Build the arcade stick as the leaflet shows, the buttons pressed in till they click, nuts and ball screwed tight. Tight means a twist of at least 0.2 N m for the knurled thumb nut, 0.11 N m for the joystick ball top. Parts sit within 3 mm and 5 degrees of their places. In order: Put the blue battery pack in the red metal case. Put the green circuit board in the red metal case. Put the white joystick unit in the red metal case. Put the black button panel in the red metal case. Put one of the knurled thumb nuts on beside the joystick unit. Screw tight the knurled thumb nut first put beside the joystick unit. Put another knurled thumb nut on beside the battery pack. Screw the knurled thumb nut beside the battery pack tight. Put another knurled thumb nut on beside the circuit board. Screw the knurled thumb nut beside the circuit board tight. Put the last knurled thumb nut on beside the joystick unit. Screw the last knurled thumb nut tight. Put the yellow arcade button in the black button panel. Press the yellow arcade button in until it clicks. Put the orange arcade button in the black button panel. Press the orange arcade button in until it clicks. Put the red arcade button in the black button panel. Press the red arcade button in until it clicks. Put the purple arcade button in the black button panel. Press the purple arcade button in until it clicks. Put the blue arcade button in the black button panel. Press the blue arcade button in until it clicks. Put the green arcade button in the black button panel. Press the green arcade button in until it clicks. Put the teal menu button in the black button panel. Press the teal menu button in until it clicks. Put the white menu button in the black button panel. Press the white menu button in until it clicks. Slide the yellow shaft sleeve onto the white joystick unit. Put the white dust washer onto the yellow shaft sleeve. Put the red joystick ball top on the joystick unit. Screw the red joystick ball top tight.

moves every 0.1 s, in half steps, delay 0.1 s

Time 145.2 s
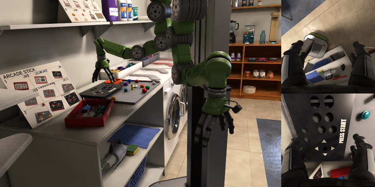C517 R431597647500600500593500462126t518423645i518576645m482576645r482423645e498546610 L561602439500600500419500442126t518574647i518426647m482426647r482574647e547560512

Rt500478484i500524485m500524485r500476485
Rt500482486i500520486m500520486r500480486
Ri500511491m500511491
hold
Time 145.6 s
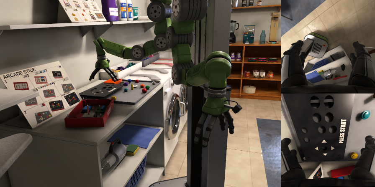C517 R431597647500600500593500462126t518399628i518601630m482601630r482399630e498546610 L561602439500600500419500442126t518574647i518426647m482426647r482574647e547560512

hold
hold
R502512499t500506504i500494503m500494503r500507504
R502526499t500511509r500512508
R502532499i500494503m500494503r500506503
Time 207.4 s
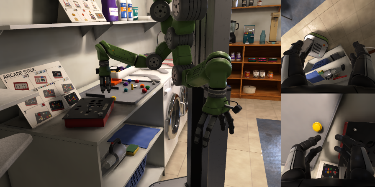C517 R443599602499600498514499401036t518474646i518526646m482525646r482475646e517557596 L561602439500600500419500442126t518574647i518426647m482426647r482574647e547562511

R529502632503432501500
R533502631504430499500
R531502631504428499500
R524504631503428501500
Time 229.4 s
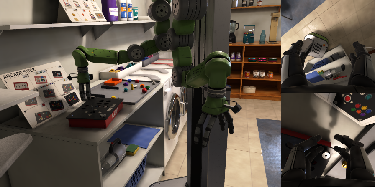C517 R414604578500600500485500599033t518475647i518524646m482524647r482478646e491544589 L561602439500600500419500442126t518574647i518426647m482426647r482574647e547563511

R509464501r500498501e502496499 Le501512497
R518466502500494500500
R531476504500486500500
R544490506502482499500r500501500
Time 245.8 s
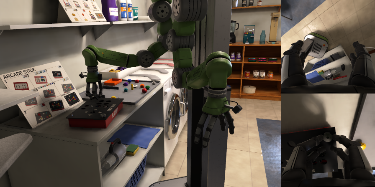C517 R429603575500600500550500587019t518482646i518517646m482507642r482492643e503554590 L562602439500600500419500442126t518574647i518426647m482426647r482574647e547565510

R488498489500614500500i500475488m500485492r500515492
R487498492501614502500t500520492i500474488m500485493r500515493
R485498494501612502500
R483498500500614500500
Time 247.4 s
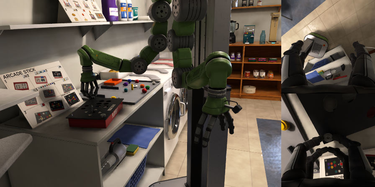C517 R421603581500600500428500431018t518484646i518518646m482504642r482494642e494563590 L561602439500600500419500442126t518574647i518426647m482426647r482574647e547565510

R518498509500612500500
R519498506500612500500
R520500502500614500500
R518500498500614500500
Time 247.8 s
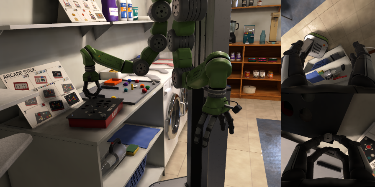C517 R425603582500600500400500509018t518483646i518517646m482504642r482494642e498566591 L561602439500600500419500442126t518574647i518426647m482426647r482574647e547565510

R518498496500610500500
R513498495500590500500
R509500495500566500500
R506498498500536500500
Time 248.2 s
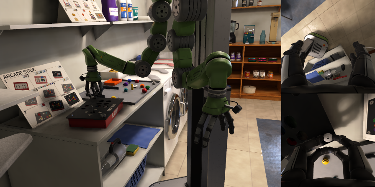C517 R428603581500600500428500569018t518483646i518517646m482504642r482494642e499568591 L561602439500600500419500442126t518574647i518426647m482426647r482574647e547565510

hold
hold
R501498502500496500500t501515494i499479491m500489495r500512494
R501498502500492500500t500505498i500493497m500496498r500504498
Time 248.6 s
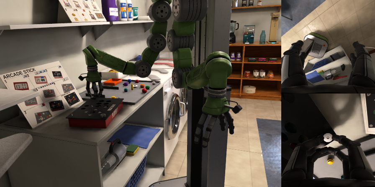C517 R428603580500600501431500572018t518483646i518517646m482504642r482494642e499568591 L561602439500600500419500442126t518574647i518426647m482426647r482574647e547565510

R499498503500482500500t500499500i500501500m500501500r500499500
R498498505500464500500i500501500m500501500r500499500
R492498507498432501500t500499500i500502500m500501500r500499500
R488500508500402500500t500498500i500502500m500502500r500498500
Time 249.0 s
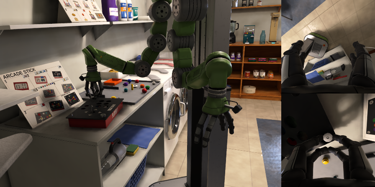C517 R427603581500600500412500548023t518480647i518519646m482506642r482492643e498567591 L561602439500600500419500442126t518574647i518426647m482426647r482574647e547565510

R486500507500388500500t500495500i500505500m500508501r500492501
R484498503500384500500t500495499i500505500m500513502r500489502
R484498497500384500500t500497500i500503500m500513503r500489503
R487498492500386500500t501500500m500509503r500492502
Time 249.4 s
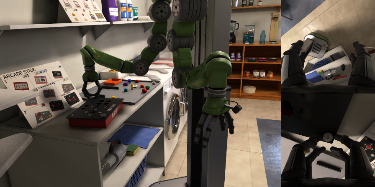C517 R423603582500600500406501465033t518475646i518524646m482518644r482482645e495564591 L561602439500600500419500442126t518574647i518426647m482426647r482574647e547565510

R488498489500386500500t500501500m500506502
R489498487498386501500r500497501
R493498486498386501500
R497498484500384500500
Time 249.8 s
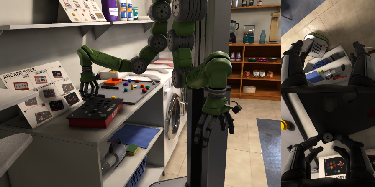C517 R420603579500600500465500406033t518476646i518524646m482523646r482477646e493562590 L561602439500600500419500442126t518574647i518426647m482426647r482574647e547565510

R500500483501384502500e502482495 Le500502500
R505500483501386502500
R509498484500386500500
R512498485500386500500
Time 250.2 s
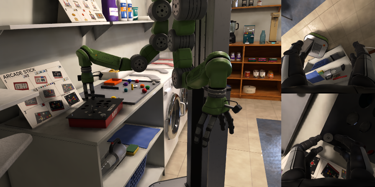C517 R421603575500600501558500419032t518476646i518524646m482523646r482477646e494558588 L562602439500600500419500442126t518574647i518426647m482426647r482574647e547565510

R512498487500386500500
R516500490500386500500
R520500495500386500500
R521498499500386500500
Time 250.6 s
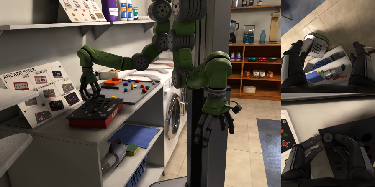C517 R424603573500600501598500480032t518476646i518524646m482523646r482477646e498557588 L561602439500600500419500442126t518574647i518426647m482426647r482574647e547565510

R520498502499386498500
R519498506499384498500
R518500509500384500500
R515500512500386500500
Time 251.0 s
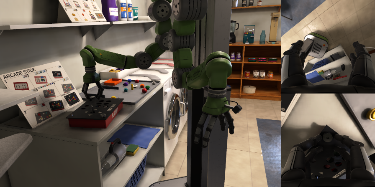C517 R427603574500600500578500562032t518476646i518524646m482523646r482477646e502555589 L561602439500600500419500442126t518574647i518426647m482426647r482574647e547565510

R512500515500386500500
R510498518500390500500
R505498515500410500500
R504498511500434500500
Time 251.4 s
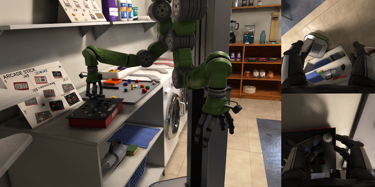C517 R429603577500600500512500599032t518476646i518524646m482523646r482477646e504552590 L562602439500600500419500442126t518574647i518426647m482426647r482574647e547565510

R502498506500464500500
R501500502500488500500
hold
R503500501
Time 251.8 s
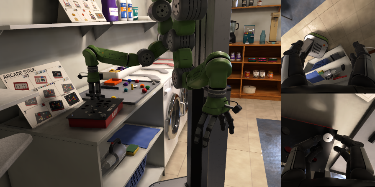C517 R429603578500600501495499600032t518476646i518524646m482523646r482477646e504551591 L561602439500600500419500442126t518574647i518426647m482426647r482574647e547565510

Rt500502500i500498500m500498500r500502500
R503498501500502500500t500508500i500492500m500493500r500508500
R500498500500506500500t500511500i500489500m500489500r500511500
R501498497500516500500t500502499i500497499m500497499r500503499
R501500496500532500500t500506497i500491496m500491496r500509496
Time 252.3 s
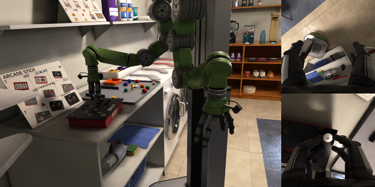C517 R429603577500600501501499600021t518482647i518519647m482515646r482485646e504551590 L562602439500600500419500442126t518574647i518426647m482426647r482574647e547565510

R499500490500568500500t500514493i500480490m500483491r500517491
R495498487500600500500t500518492i500474488m500478489r500523489
R493498486498614501500m500485493r500515492
R489498487501616502500t501519492i500474488m500486494r500514493
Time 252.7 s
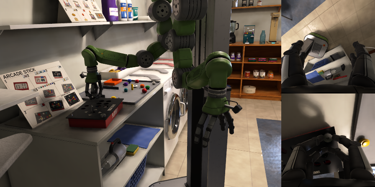C517 R428603574500600500562500578019t518483645i518517645m482506641r482495641e502554590 L561602439500600500419500442126t518574647i518426647m482426647r482574647e547565510

R486498490501618502500
R483498493500618500500
R484498497500616500500
R484498501500616500500
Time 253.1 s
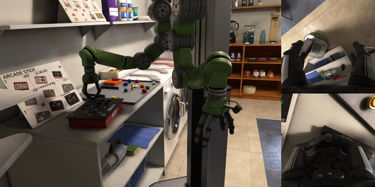C517 R424603573500600500600500491018t519483645i518517645m482505641r482494641e498556588 L561602439500600500419500442126t518574647i518426647m482426647r482574647e547565510

R483498506500618500500
R485498512501618502500
R488498513501616502500
R491498516500616500500
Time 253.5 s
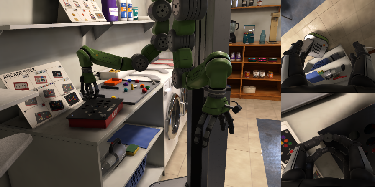C517 R421603574500600500565500424018t519484645i518518645m482505641r482494641e495558588 L562602439500600500419500442126t518574647i518426647m482426647r482574647e547565510

R494498519500618500500
R498498520500618500500
R502498518500618500500
R507498519500618500500
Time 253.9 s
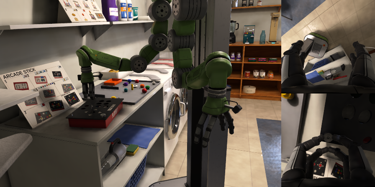C517 R420603578500600500482500402018t519483646i518517645m482505641r482494641e494561589 L561602439500600500419500442126t518574647i518426647m482426647r482574647e547565510

R510498518500616500500
R513498514500616500500
R515498512500618500500
R518498509500614500500
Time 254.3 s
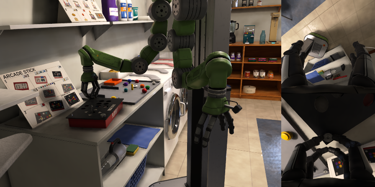C517 R422603581500600500413500451018t519483646i518517645m482505641r482494641e496563591 L561602439500600500419500442126t518574647i518426647m482426647r482574647e547565510

R515498506500592500500
R511498502500568500500
R506498500500536500500
hold
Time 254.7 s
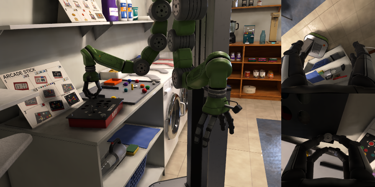C517 R425603582499600500400499501018t519483646i518517645m482505641r482494641e498565591 L562602439500600500419500442126t518574647i518426647m482426647r482574647e547565510

hold
R506498500500538500500
R512498498500578500500
R516498497500592500500
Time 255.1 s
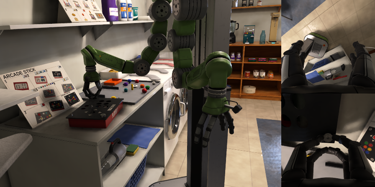C517 R426603582500600500404500529018t519483646i518517645m482505641r482494641e498566591 L562602439500600500419500442126t518574647i518426647m482426647r482574647e547565510

R513498495500588500500
R507498495500556500500t500519492i501473488
R504498499i501473488
Ri501473488
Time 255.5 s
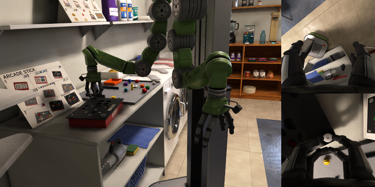C517 R427603581500600501424500565019t517483646i518517646m482505641r482494641e499567591 L562602439500600500419500442126t518574647i518426647m482426647r482574647e547565510

hold
Rt501514494i501479491m500490495r500511495
R501498502500500500500t500505499i500493498m500496499r500504499
R501496502500494500500t500499500i500501500m500501500r500499500
R499496503500482500500m500501500
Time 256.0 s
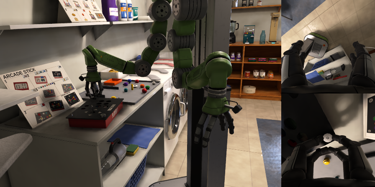C517 R427603581500600501421500561022t517481647i518519646m482507642r482493642e499566591 L561602439500600500419500442126t518574647i518426647m482426647r482574647e547565510

R498498505500466500500t500499499i500502499m500502499r500499499
R494498506500436500500t500498500i500502500m500502500r500498500
R489498506500410500500t500496500i500505500m500507501r500493501
R487500505498398501500t501496500i500504501m500511503r500489503
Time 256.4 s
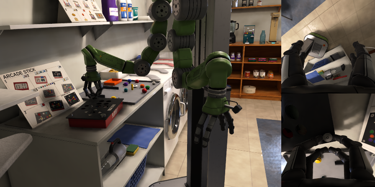C517 R425603582500600501403500522027t517478646i518521646m482509642r482490642e498565591 L561602439500600500419500442126t518574647i518426647m482426647r482574647e547565510

R485500501498396501500t501498500m500512504r500488504
R486498496500394500500m500509503r500491503
R487496494500396500500m500506502r500494502
R489498491500396500500
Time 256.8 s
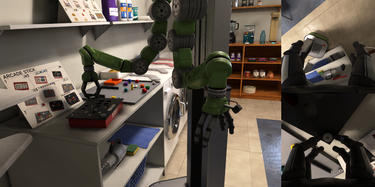C517 R422603581500600500415500447032t518476646i518523647m482521646r482478646e495563590 L561602439500600500419500442126t518574647i518426647m482426647r482574647e547565510

R490498489500396500500
R494498487501394502500m500501500
R497498484499394503500m500501500
R499500485500396500500
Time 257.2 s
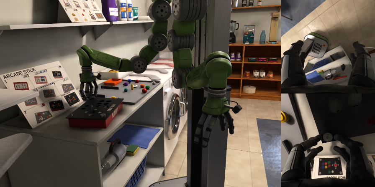C517 R420603578500600500479500402032t518476646i518523647m482523646r482477647e494561589 L561602439500600500419500442126t518574647i518426647m482426647r482574647e547565510

R502500487500400500500
R504498488500416500500
R505498490500436500500
R504500494500464500500
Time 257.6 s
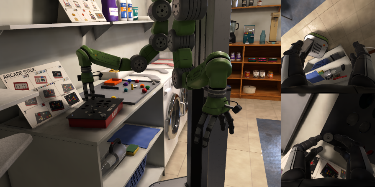C517 R420603575500600500544500410032t518476646i518523647m482524646r482477647e494559589 L561602439500600500419500442126t518574647i518426647m482426647r482574647e547565510

hold
R503498501
hold
Rt500502500i500497500m500498500r500503500
Rt500508500i500492500m500492500r500508500
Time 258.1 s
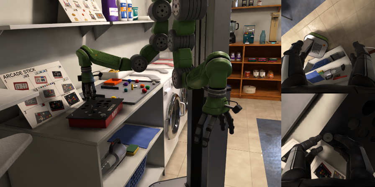C517 R420603575500600500546500411031t518476646i518523647m482524646r482477647e494559588 L561602439500600500419500442126t518574647i518426647m482426647r482574647e547565510

R503500501500506500500t500507500i500495500m500494500r500506500
R501500502500516500500t500506498i500492497m500492497r500509497
R499500504500530500500t500511495i500482493m500484493r500517493
R499500509500550500500t500518491i500473487m500476488r500524487
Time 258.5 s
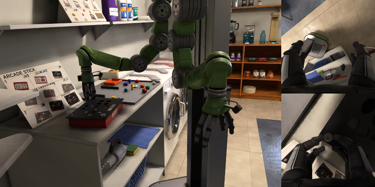C517 R420603575500600500538500407021t518482646i518518646m482515645r482486645e494559589 L562602439500600500419500442126t518574647i518426647m482426647r482574647e547565510

R499498511500566500500r500519490
R501496510501566502500t501519492i500472487m500485493r500514493
R503498509501558502500m500486494
R503498508500536500500
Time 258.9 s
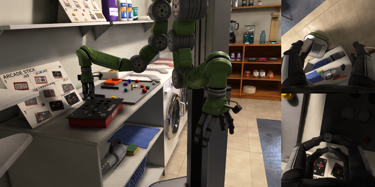C517 R420603578500600500489500401019t517483646i518517646m482506641r482495641e494561589 L561602439500600500419500442126t518574647i518426647m482426647r482574647e547565510

hold
hold
hold
hold
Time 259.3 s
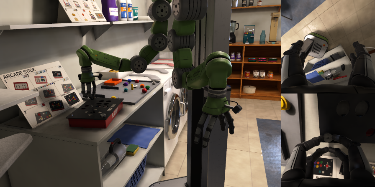C517 R420603578500600500484500401019t517483646i518517646m482506642r482495642e493561589 L562602439500600500419500442126t518574647i518426647m482426647r482574647e547565510

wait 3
R503498509500542500500
R505498515500580500500
R508498516501594502500i499472487m500486493
R511498513500588500500i499471487
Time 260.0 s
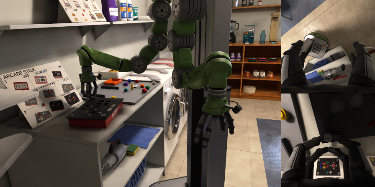C517 R420603580500600501449501414019t517483646i518517646m482506642r482495642e494562590 L561602439500600500419500442126t518574647i518426647m482426647r482574647e547565510

R514498504497556499500i498472487
Ri498472486
R507498495500504500500i498472486
Ri498472486
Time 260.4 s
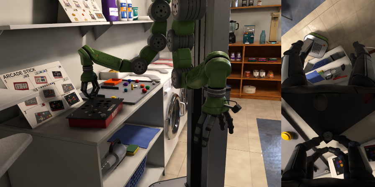C517 R421603581500600500424500435018t517484646i518517646m482505642r482495642e495563591 L561602439500600500419500442126t518574647i518426647m482426647r482574647e547565510

Ri498471486
R502498499500500500500i498471486
Ri498471486
Ri498472486
Ri498471486
R502498499i498471486
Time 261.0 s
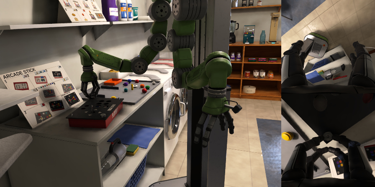C517 R421603581500600500424500435018t518483646i518517646m482505642r482495642e495563590 L561602439500600500419500442126t518574647i518426647m482426647r482574647e547565510

Ri498471486
Ri498472486
Rm500487493
Rr500513493
Rm500488493
hold
Rm500489493r500512493
hold
Rt501510496i500483493m500495496r500505496
Rt500501500i500498500m500503500r500497500
Rt500499500i500501500m500504501r500495501
Rt500499500i500501500m500505501r500495501
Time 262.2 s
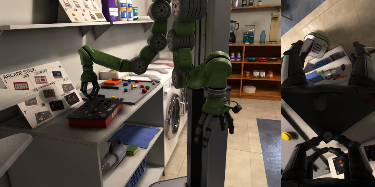C517 R421603581500600500424500435022t518481646i518519647m482509641r482492641e495563590 L561602439500600500419500442126t518574647i518426647m482426647r482574647e547565510

R503500501t500499500i500502500r500496501
Rt500498499i500502499
Rt500493500i500507500m500510503r500489503
Rt501494500i500506500m500512504r500487503
